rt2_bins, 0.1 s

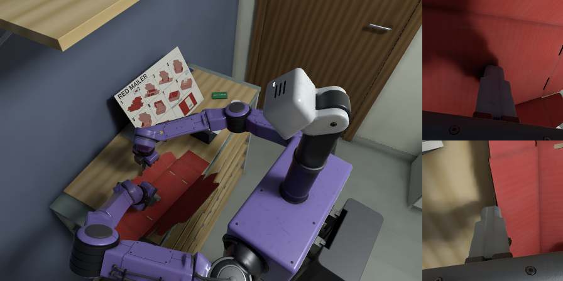R 618 2 925, 19 0 -98, -98 1 -19, 0. L 499 74 887, 0 -51 -86, -1 -86 51, 0. Base. Camera 3 406 1927, 37 -52 -77, -80 -60 2

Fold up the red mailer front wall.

0 122 128 129 128 128 128 255 128 128 128 128 128 128 255 128 128 128
